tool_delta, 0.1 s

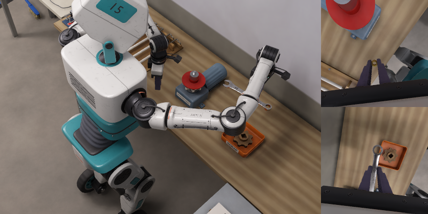R 428 1309 1040, 0 100 0, -64 0 -77, 19. L 23 1392 1174, 1 100 0, -11 0 -99, 18. Base. Camera 1495, 2 80 60, 100 -2 0

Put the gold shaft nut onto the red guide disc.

R500500500500500500482 L509499466500499464482 B500500500
